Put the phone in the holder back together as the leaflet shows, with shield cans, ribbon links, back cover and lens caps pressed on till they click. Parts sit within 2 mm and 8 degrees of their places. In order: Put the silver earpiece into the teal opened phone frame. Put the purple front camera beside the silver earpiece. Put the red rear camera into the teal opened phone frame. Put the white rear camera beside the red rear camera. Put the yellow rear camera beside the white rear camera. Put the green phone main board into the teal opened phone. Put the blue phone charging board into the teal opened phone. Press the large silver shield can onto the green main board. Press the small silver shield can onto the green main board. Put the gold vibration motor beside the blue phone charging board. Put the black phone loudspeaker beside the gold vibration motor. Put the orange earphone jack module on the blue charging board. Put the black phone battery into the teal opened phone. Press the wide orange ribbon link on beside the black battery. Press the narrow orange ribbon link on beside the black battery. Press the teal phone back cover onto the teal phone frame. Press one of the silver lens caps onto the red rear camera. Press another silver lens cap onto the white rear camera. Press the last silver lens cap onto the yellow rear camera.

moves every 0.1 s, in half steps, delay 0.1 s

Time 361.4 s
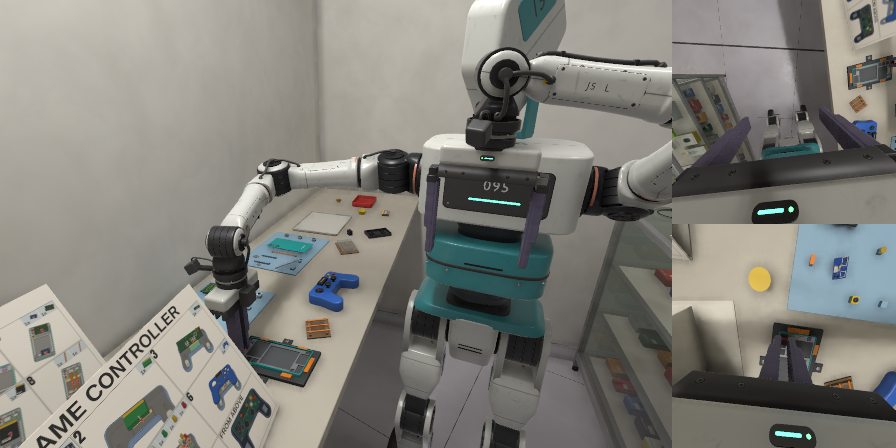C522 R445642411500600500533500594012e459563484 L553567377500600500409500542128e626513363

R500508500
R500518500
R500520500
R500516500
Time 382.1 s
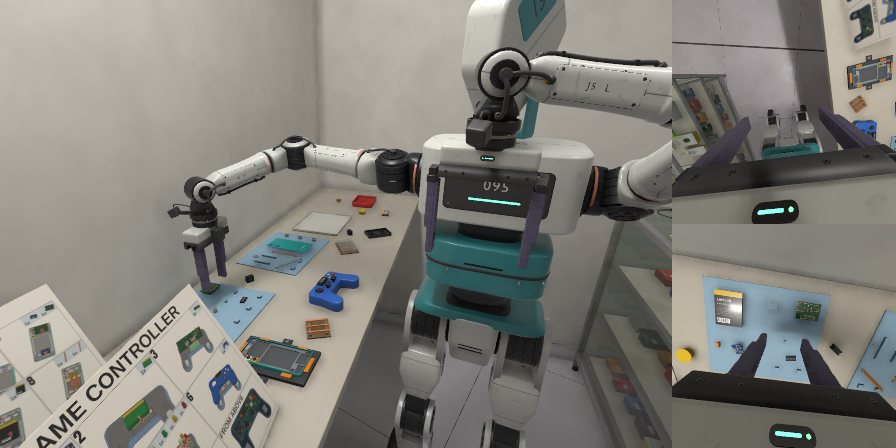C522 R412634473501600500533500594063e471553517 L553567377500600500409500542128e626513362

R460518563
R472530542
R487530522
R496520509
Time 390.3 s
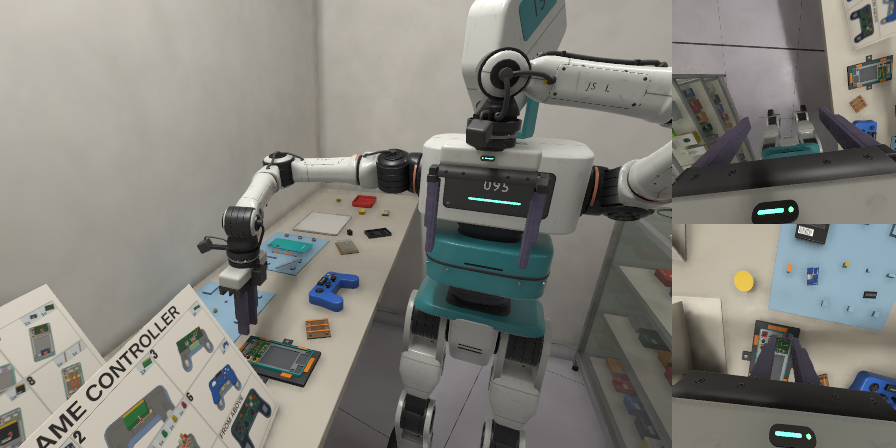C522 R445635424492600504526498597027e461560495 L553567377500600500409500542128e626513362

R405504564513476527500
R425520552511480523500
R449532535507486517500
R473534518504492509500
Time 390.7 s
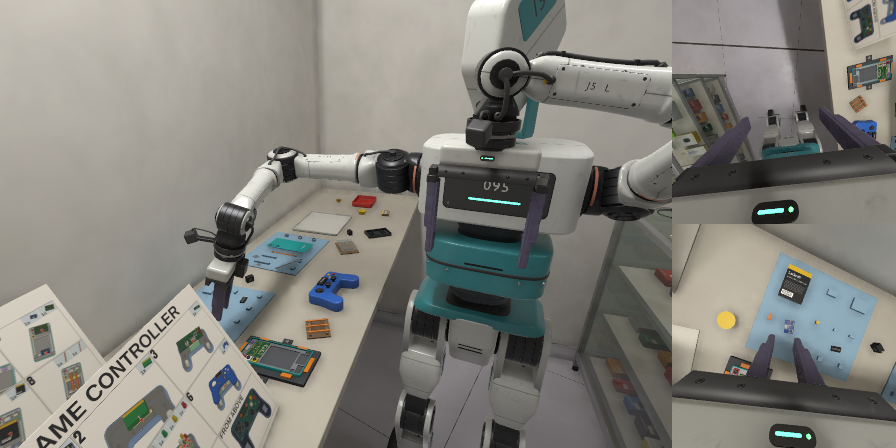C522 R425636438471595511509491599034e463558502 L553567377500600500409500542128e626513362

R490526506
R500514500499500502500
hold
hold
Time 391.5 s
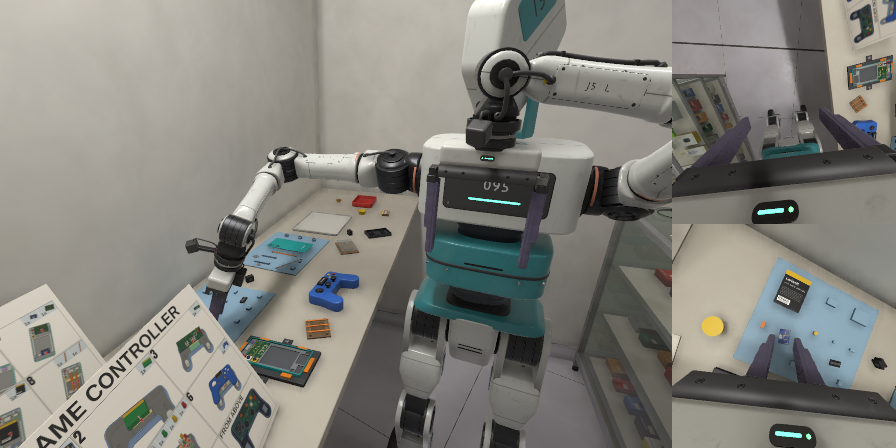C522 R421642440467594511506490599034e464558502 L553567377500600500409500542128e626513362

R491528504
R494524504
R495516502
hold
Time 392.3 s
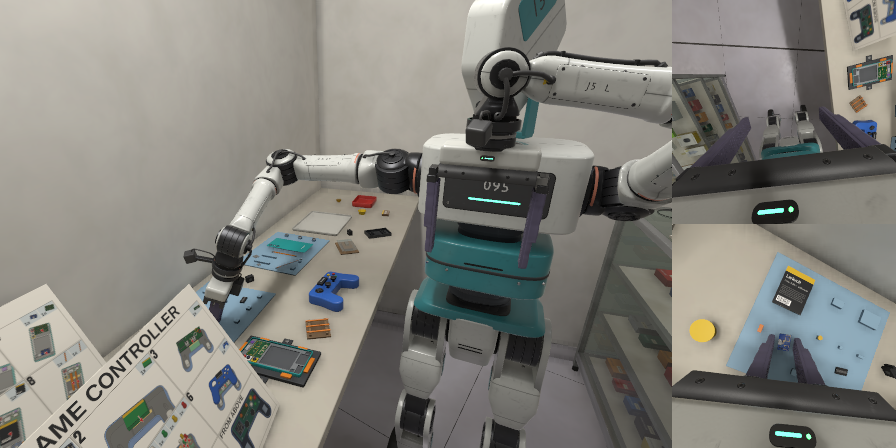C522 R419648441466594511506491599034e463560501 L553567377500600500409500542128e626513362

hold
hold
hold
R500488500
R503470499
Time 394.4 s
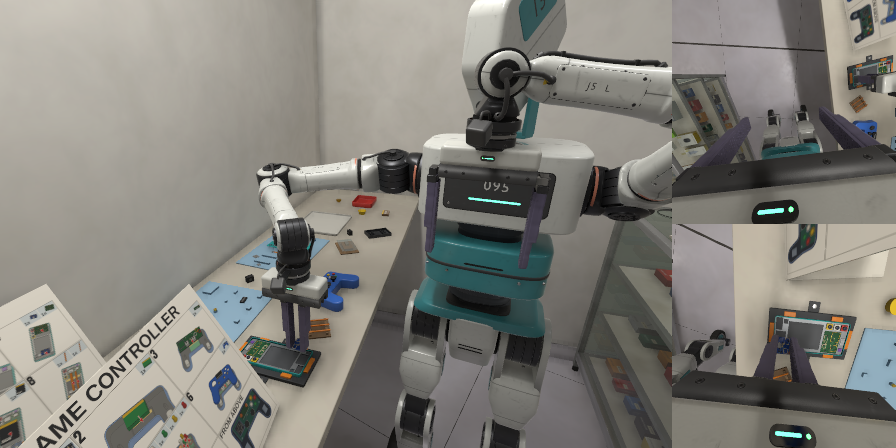C522 R478639408500600500406500535021e459566481 L553567377500600500409500542128e626513362

R503512499
hold
hold
hold
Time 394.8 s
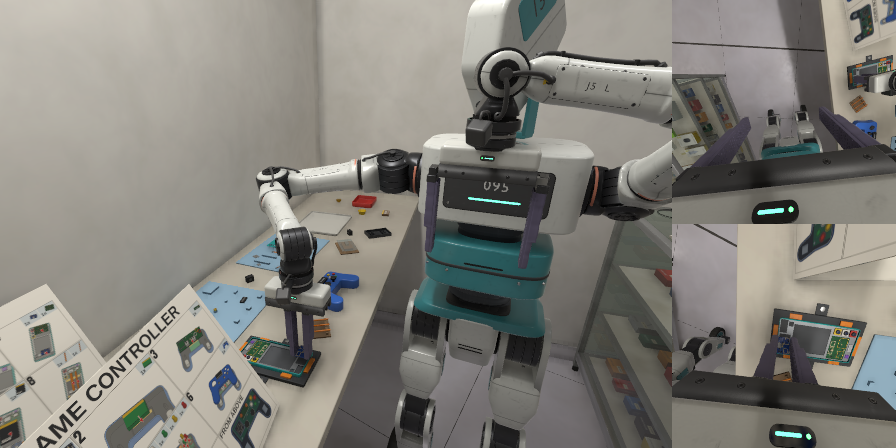C522 R479642407500600500406500533021e459567480 L553567377500600500409500542128e626513362

R499508502
R499516502
R500518500
R500516500
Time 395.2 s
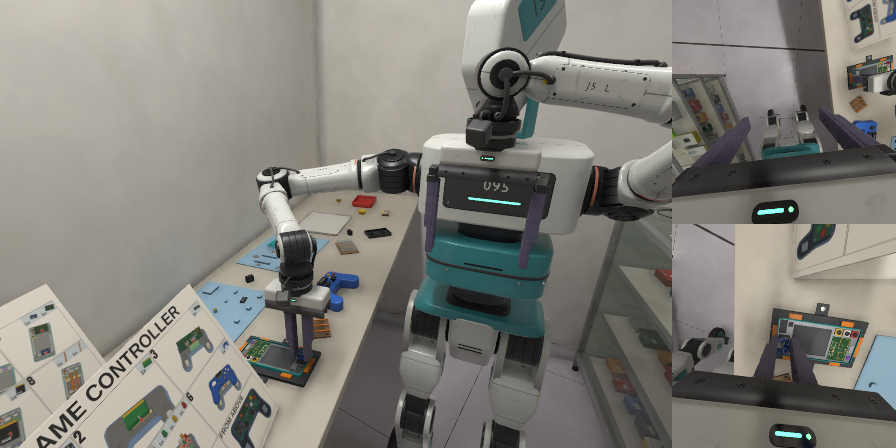C522 R479644408500600500406500533021e459567480 L553567377500600500409500542128e626513362

R500510500
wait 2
R498500499500500500503
hold
R500498500
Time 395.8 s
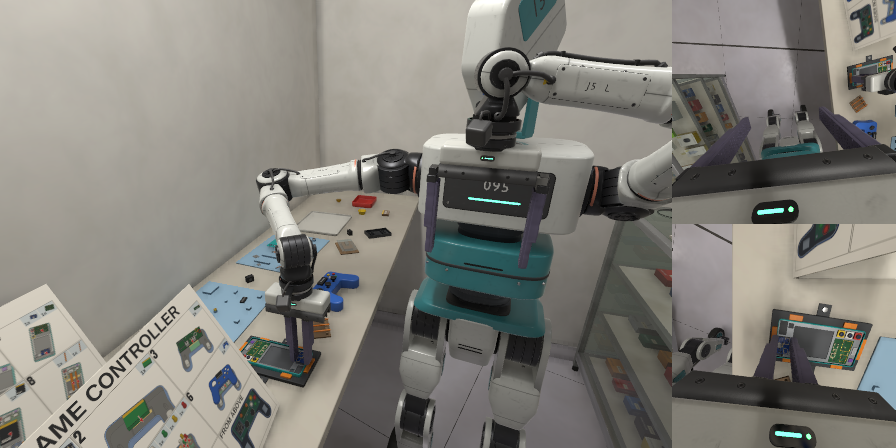C522 R479646408500600500406500533021e459568480 L553567377500600500409500542128e626513362

R501496503
R502496505
R503498508
R503500508
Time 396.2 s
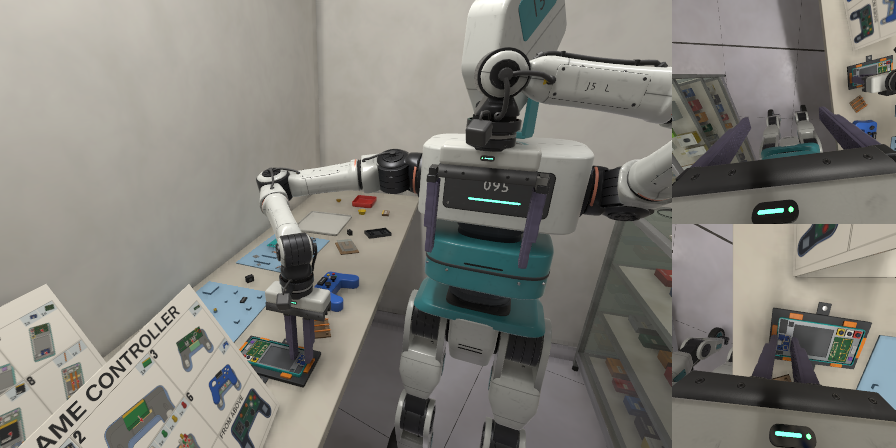C522 R479646408500600500406500533024e459568480 L553567377500600500409500542128e626513362

hold
hold
R500500500500500500475
hold
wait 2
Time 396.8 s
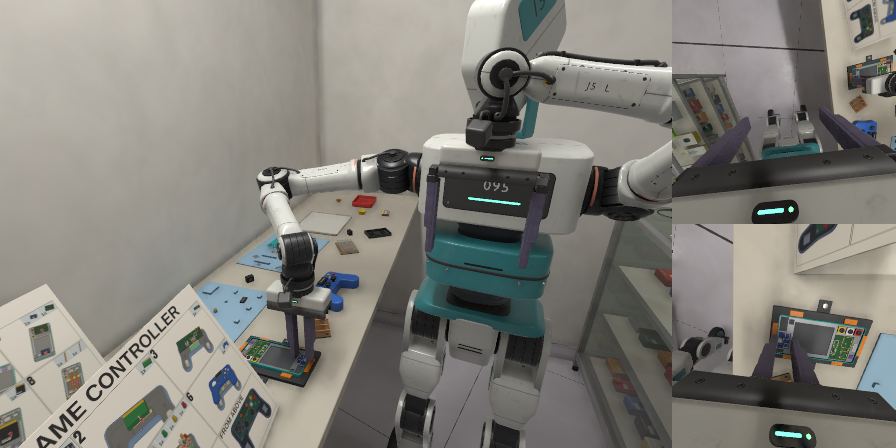C522 R479646409500600500406500533024e459567481 L553567377500600500409500542128e626513362

hold
hold
hold
R500504500
R500508500
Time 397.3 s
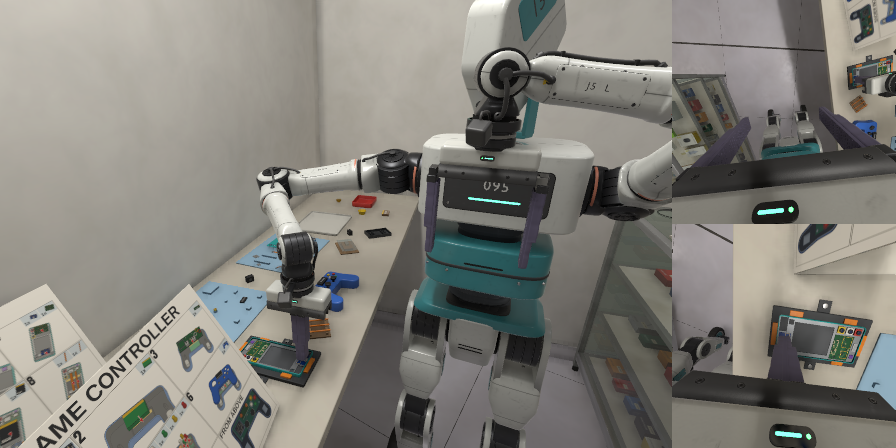C522 R479646409500600500406500533000e459567481 L553567377500600500409500542128e626513362

R500508500
R500508500
hold
R502504501
hold
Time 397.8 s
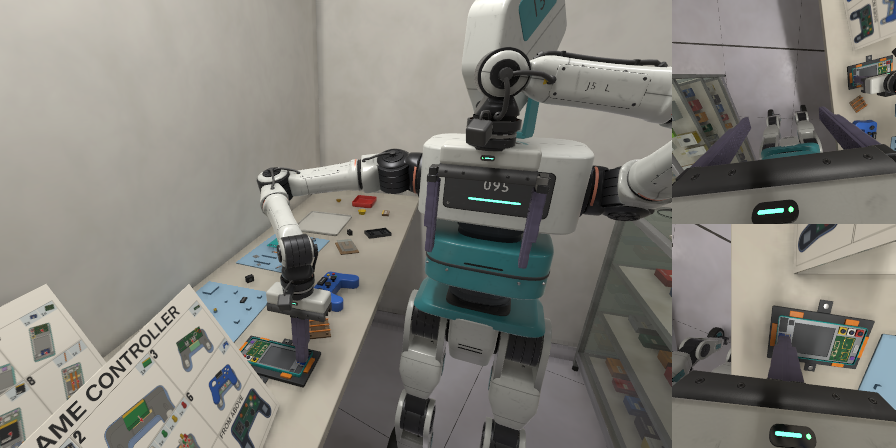C522 R479647409500600500406500533000e460568481 L553567377500600500409500542128e626513362

hold
R502490501
R501474503500502500500
R495448515500508500500
R487430531500516500540
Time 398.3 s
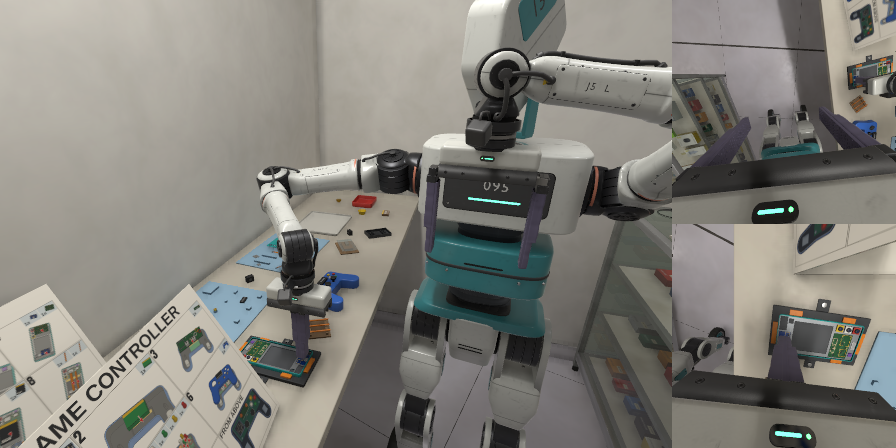C522 R479643410500600500406500535000e459567482 L553567377500600500409500542128e626513362

R477438560500532500540
R468458587503546499540
R464472598503552499540
R462478602500554500540
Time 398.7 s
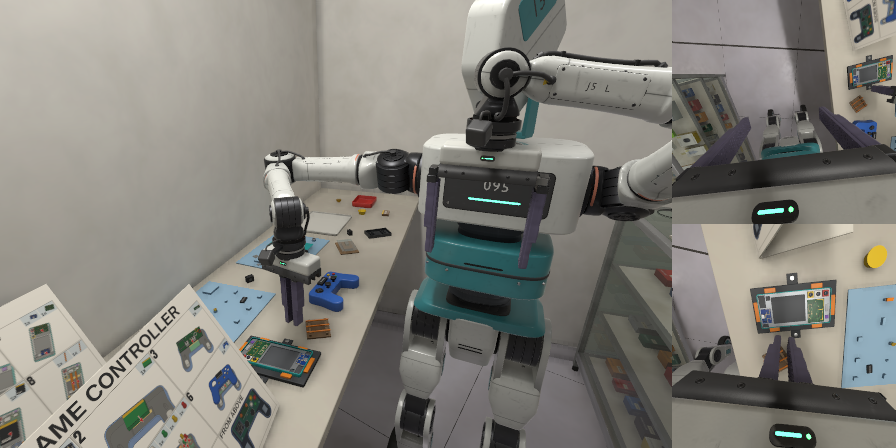C522 R473631425500600500419500559023e462560496 L553567377500600500409500542128e626513362

R462480602500554500540
R462480602501554498540e560462590
R461480601501556498540e565472584
R461480601502556501535e568474574
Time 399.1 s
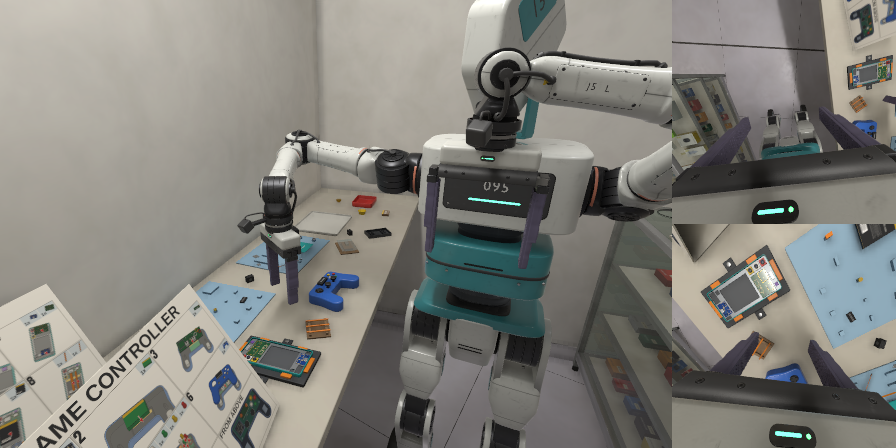C522 R464626448500600499451501587103e473550519 L553567377500600500409500542128e626513362

R461482601502554501500
R461482604501554498500
R461480604501554498500
R461480601502554501500
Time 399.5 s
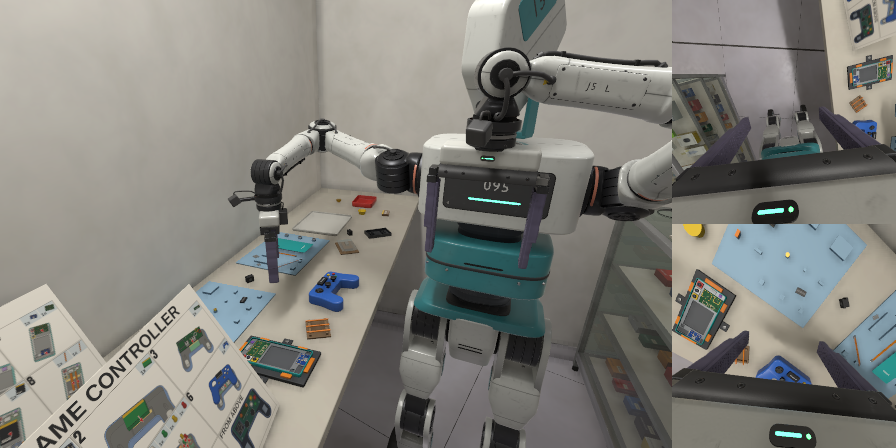C522 R456622471500600499492501600128e490544535 L553567377500600500409500542128e626513362

R461480601502554501500e553490529
R462480602503554499500e545492522
R462480602503554499500e537490516
R461482601502554501500e531492513
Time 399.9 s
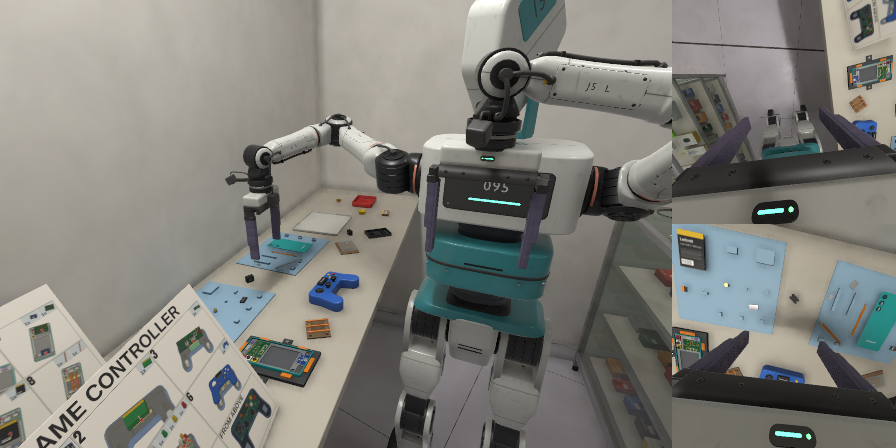C522 R447617493500600499534500594128e502541542 L553567377500600500409500542128e626513362

R461482599502552501500e522494509
R463482596502550501500
R469484580502542501500
R477486564502534501500
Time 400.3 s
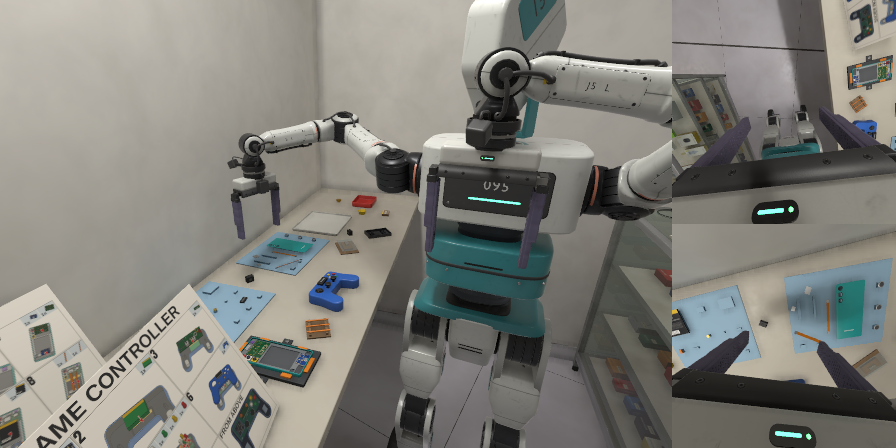C522 R438613515500600499568500573128e507539544 L553567377500600500409500542128e626512362

R485492544502524501500
R489496526502514501500
R495498511
hold
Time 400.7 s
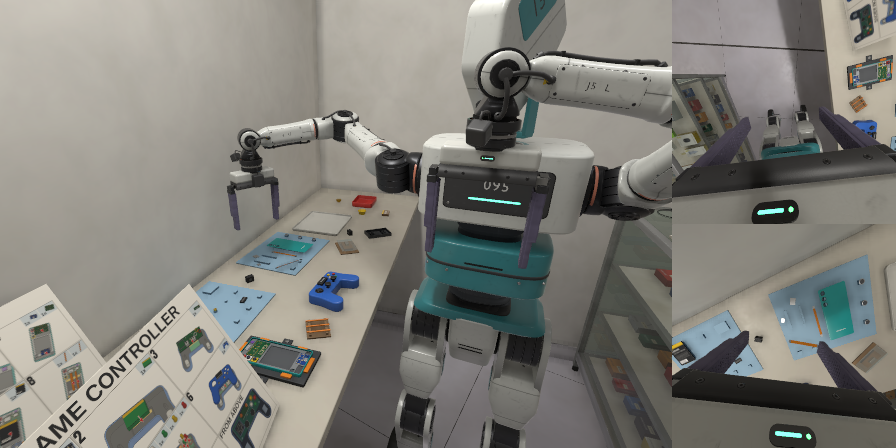C522 R435611524500600500579500562128e507538544 L553567377500600500409500542128e626512362

R500500500500500500500
hold
hold
hold
B492500500
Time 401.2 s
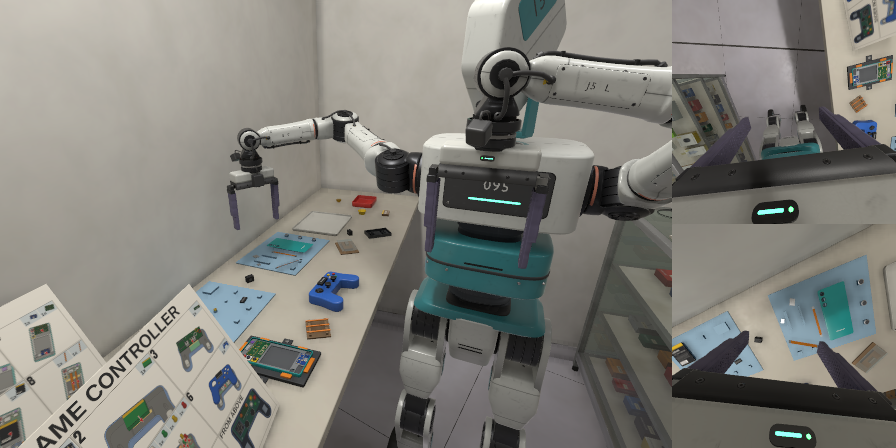C522 R435611524500600500579500562128e507538544 L553567377500600500409500542128e626512362

B477500501
B462500501
B452500502
B447500502
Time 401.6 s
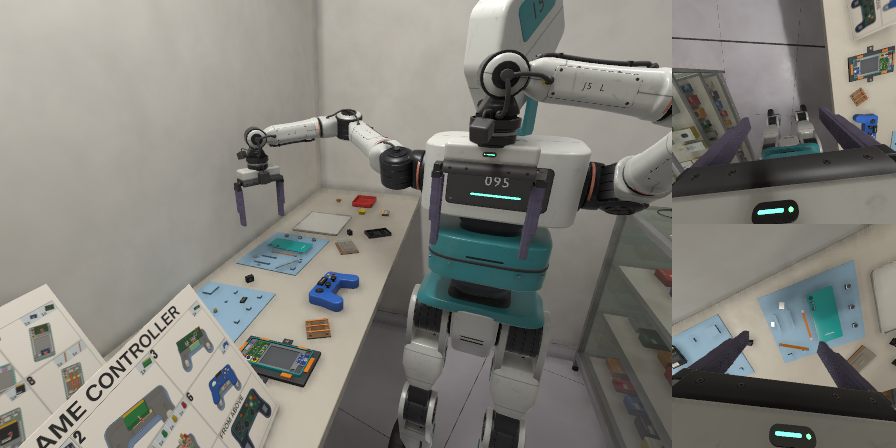C522 R440611534500600500579500562128e511538552 L558567388500600500409500542128e630513371

B447500502
B453500501
B464500501
B478500501
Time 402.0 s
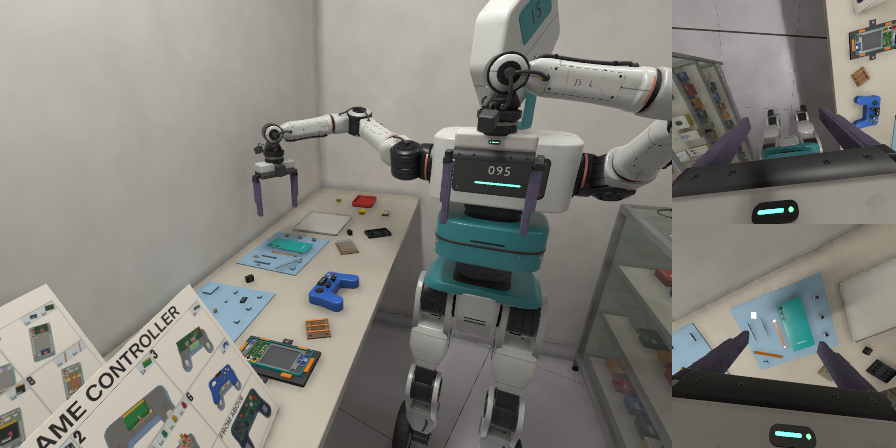C522 R449611554500600500578500562128e520538572 L568567409500600500409500542128e640512392

hold
hold
hold
hold
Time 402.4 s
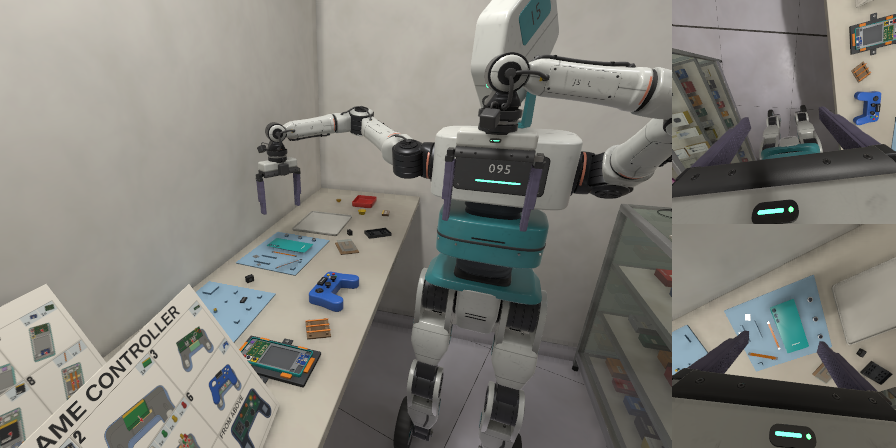C522 R450611556500600500578500562128e523538578 L570567411500600500409500541128e643512397

hold
hold
hold
hold
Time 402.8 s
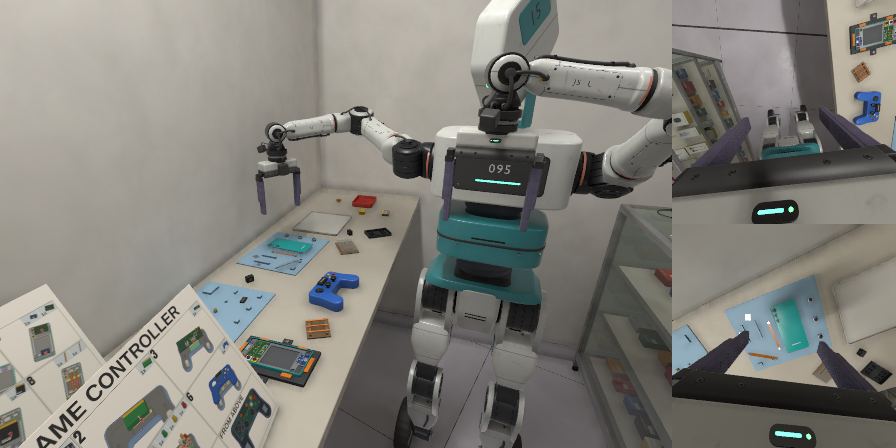C522 R450611556500600500578500562128e522538577 L570567411500600500409500541128e642512397

hold
R491508496500500500460
R481518488500498500460
R464532478500496500460
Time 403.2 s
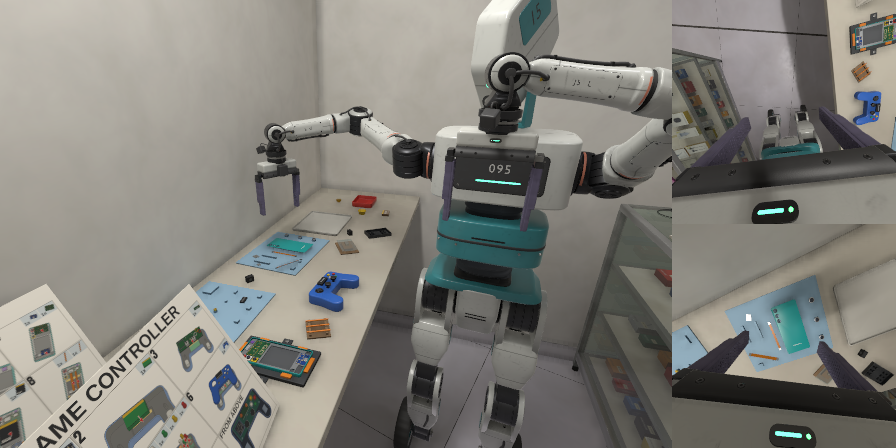C522 R449613556500600500578500562128e522539577 L570567411500600500409500541128e643512397

R448546470500494500500
R436558463500494500500
R431564459501494503460
R437566461501494503460
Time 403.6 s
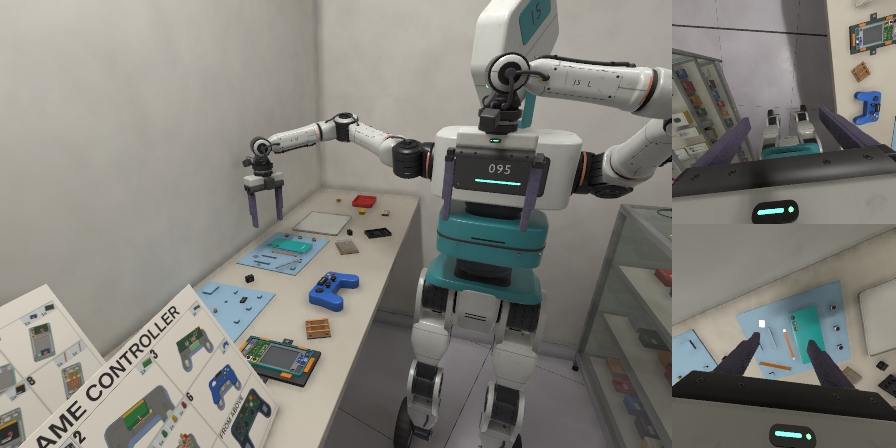C522 R437624548501600499575500566088e509543571 L570567411500600500409500541128e643512397

R445566466501494503460
R461562476501496503460
R477554488499498502468
R490540497e487516489
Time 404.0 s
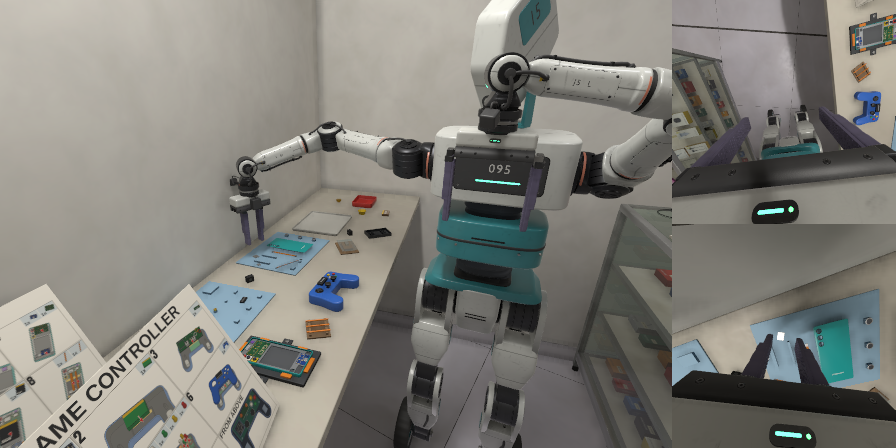C522 R427638542501600500573500569031e497549562 L570567411500600500409500541128e643512397

R496524498e496514498
R500510500e500502500
Re502496501
R500500500
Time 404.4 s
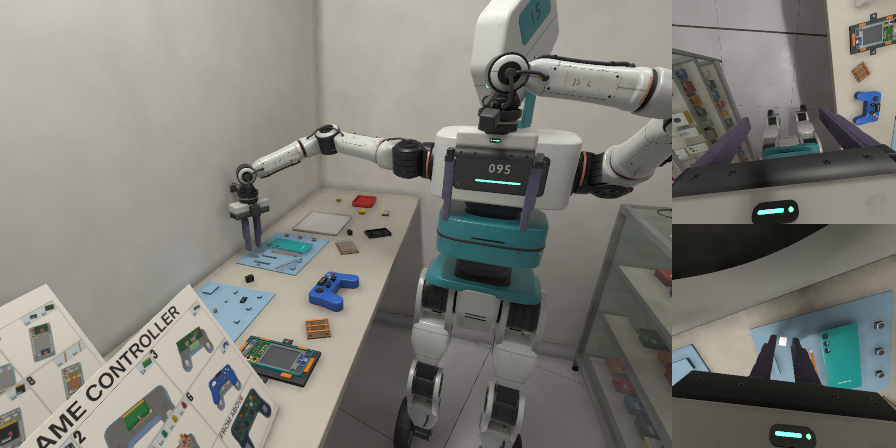C522 R426643542500600500573500569028e495551560 L570567411500600500409500541128e643512397

R500500500
hold
hold
R500508500
R500518500
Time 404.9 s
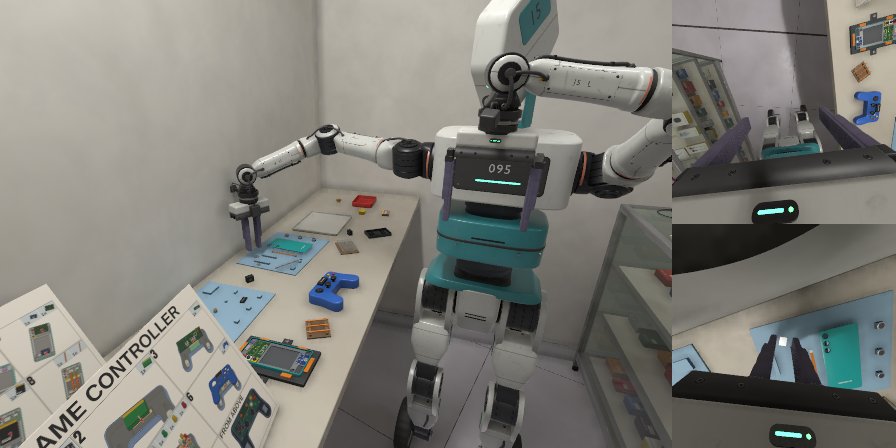C522 R426643542500600500573500569028e495551560 L570567411500600500409500541128e643512397

R499526497502500501500
R498530499
R500524500
R500516500
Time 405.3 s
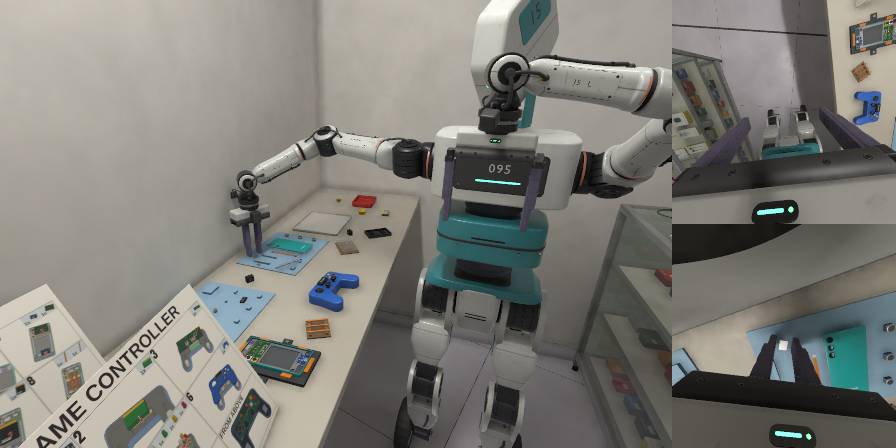C522 R426649541500600500573500569028e493552559 L570567411500600500409500541128e643512397

hold
hold
R500502500500500500485
hold
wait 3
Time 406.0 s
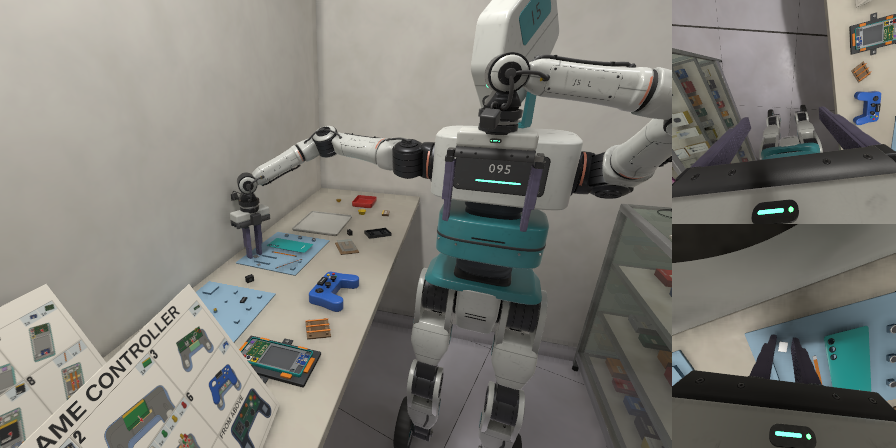C522 R426650541500600500573500568028e493552558 L570567411500600500409500541128e643512397

hold
hold
hold
R500490500
R500474500
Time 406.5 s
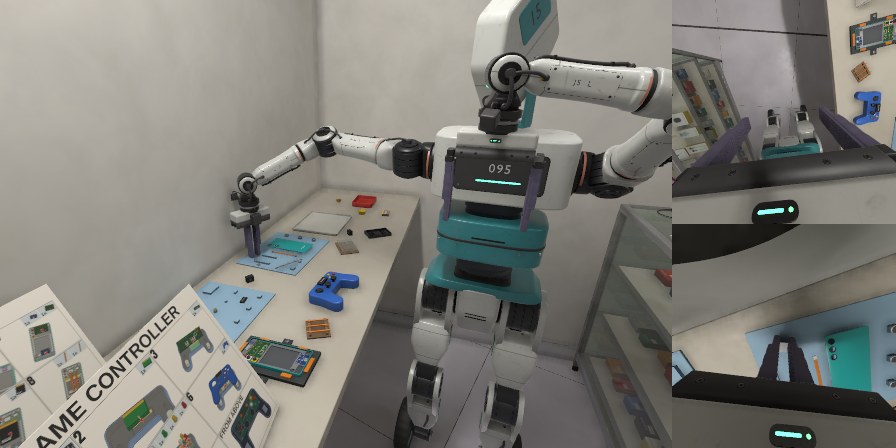C522 R426650541500600500573500569015e493552558 L570567411500600500409500541128e642512397

R501448494500502500500
R504432484500504500500e512488513
R511440456501512498500e508490506
R515456425500520500500e498498499
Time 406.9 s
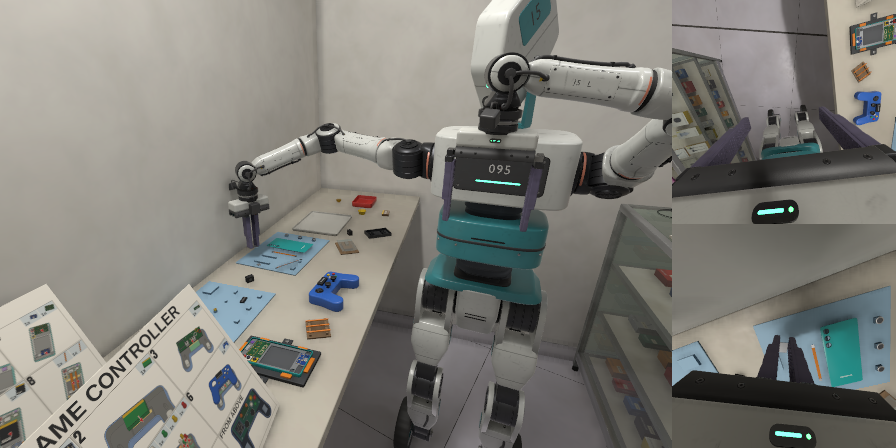C522 R427638538500600500575500566015e495550560 L570567411500600500409500541128e642513397

R518478406500524500500e488500487
R521494401501524498500
R522500397499526497500
R521500396498526499500
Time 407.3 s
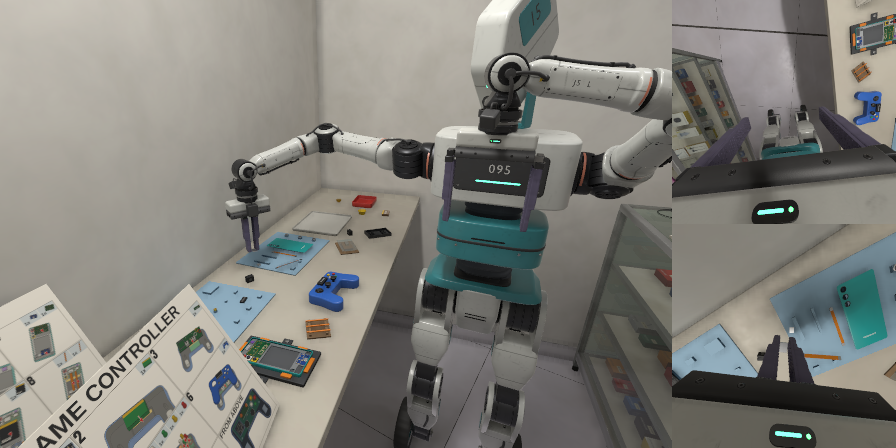C522 R431634517500600501585500552015e493550558 L570567411500600500409500541128e642513397

R521502396500526500500
R521502396500526500500
R521500396498526499500
R522500397498528499500
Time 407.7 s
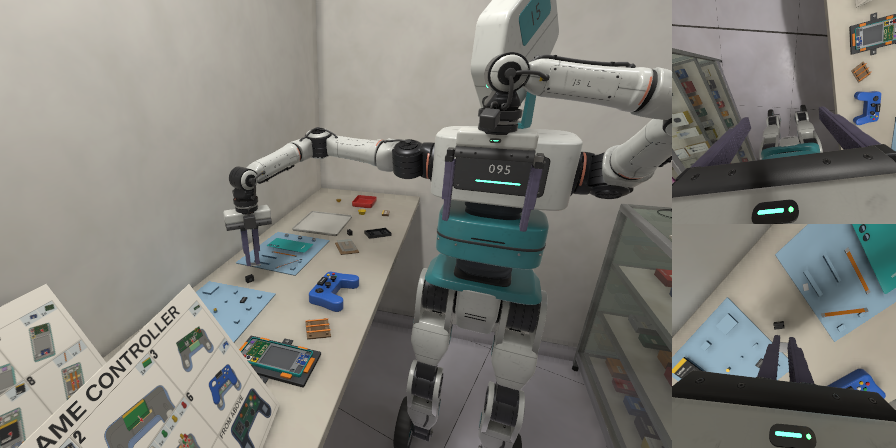C522 R436634494500600501594499533015e486552549 L570567411500600500409500541128e642513397

R521500396499528502500
R520500398499526502500
R520500398498526499500
R520500398500526500500
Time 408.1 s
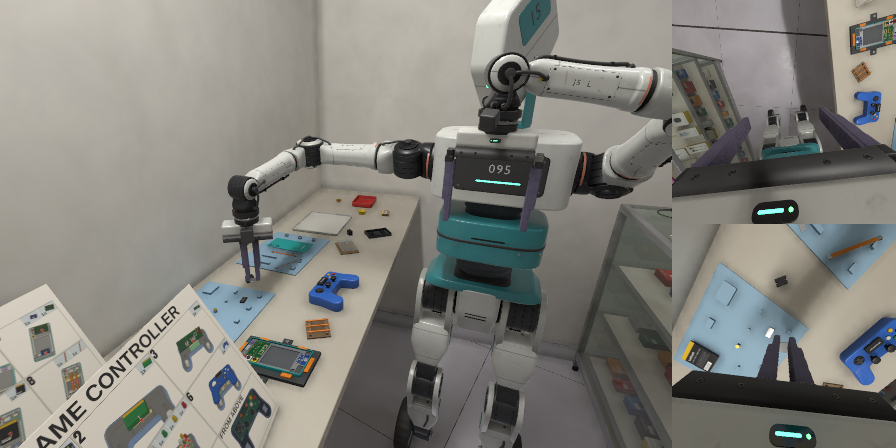C522 R440634471500600500599500513015e480557537 L570567411500600500409500541128e642513397

R521500396500526500500e479518422
R521500396500526500500e483510418
R521500396499526502500e488510416
R520500398499526502500e495518412
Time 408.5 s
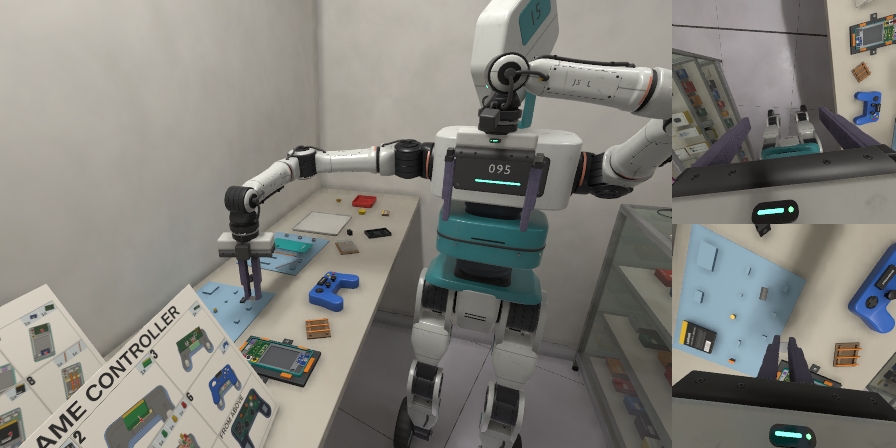C522 R445634448501600501600499493015e475561519 L570567411500600500409500541128e642512397

R520500403500524500500e501514413
R520502407500524500500
R515500420499520502500
R513500437497514501500
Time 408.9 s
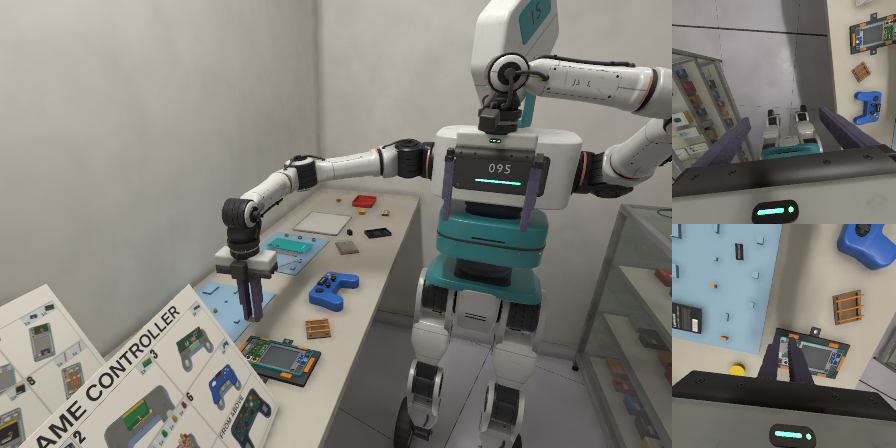C522 R450634427501600501597500474015e475564498 L570567411500600500409500541128e642512397

R507498459497510501500
R504498475499506502500
hold
R501500498
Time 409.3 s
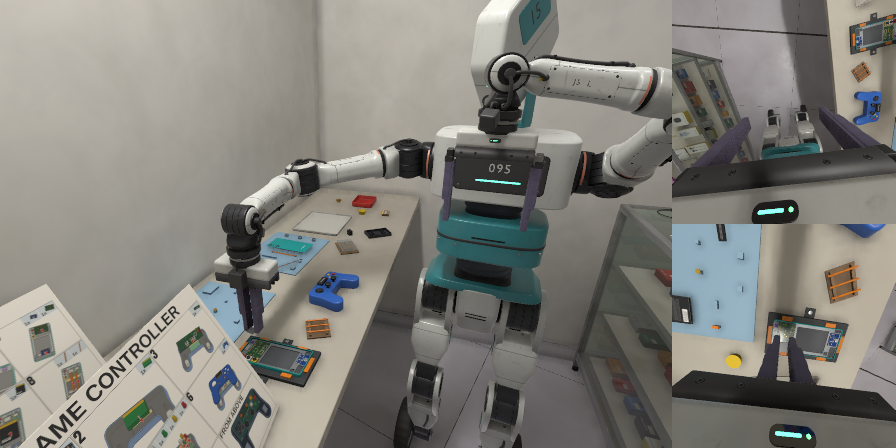C522 R451634418500600500595500467015e477565489 L570567411500600500409500541128e642512397

hold
hold
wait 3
R499502502
hold
